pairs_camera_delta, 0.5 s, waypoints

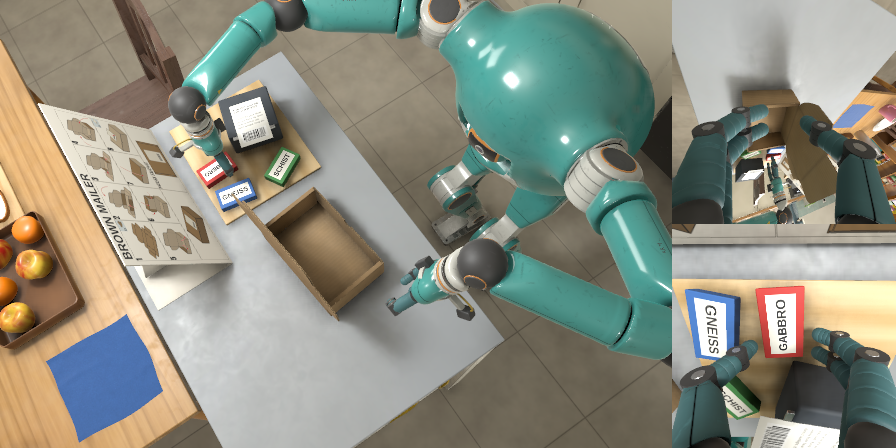R -269 -149 1360, 9 36 93, -59 -74 34, 60, tips 0 -38 146, 12 39 147, -12 39 147. L 118 124 1046, -39 29 87, -67 56 -49, 34, tips 0 26 145, 12 -25 146, -12 -25 146. Base. Camera 2018, -8 -36 -93

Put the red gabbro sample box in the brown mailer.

R: position x=+0 y=+5 z=+13 rotation rx=-0.1 ry=-0.1 rz=+0.1 grip=-7 thumb thumb_x=+0 thumb_y=+5 thumb_z=+0 index index_x=+0 index_y=-5 index_z=+0 middle middle_x=+0 middle_y=-5 middle_z=+0 | L: position x=+0 y=+0 z=-1 rotation rx=-0.1 ry=+0.1 rz=+0.1 grip=-1 thumb thumb_x=+0 thumb_y=-1 thumb_z=-1 index index_x=+0 index_y=+0 index_z=+0 middle middle_x=+0 middle_y=+0 middle_z=+0 | base forward=-1 left=+0 turn_left=+0.0
